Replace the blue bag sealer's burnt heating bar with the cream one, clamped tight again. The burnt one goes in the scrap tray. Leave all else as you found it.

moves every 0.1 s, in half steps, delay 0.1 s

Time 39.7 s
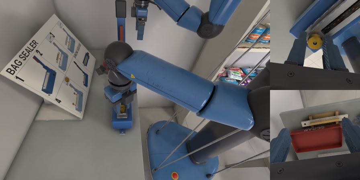C549 R512582418499600500505500400094e575549376 L494606318501600500578500563031e563546278

L500500500500584500500
L501500498500602500500
L500498500500604500500
L500498500501606498500
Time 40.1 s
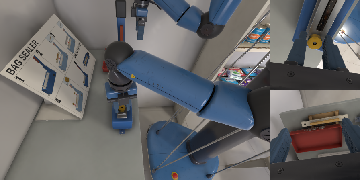C549 R512582418499600500505500400094e575549376 L494606318500600499600500505031e563546278

L500500500501606498500
L500500500500604500500
L500500500500606500500
L500500500500606500500
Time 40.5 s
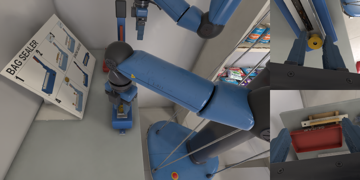C549 R512582418499600500505500400094e575549376 L494606318500600499579499439031e563546278

L500500500501604498500
L500498500501606498500
L500498500500606500500
L501500498500606500500
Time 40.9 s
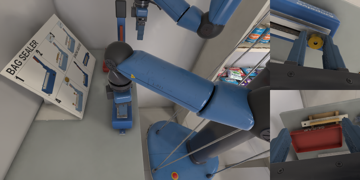C549 R512582418499600500505500400094e575549376 L494606318500600500500500400031e563546278

L501500498500606500500
L500500500500604500500
L500500500500606500500
L500498500500606500500
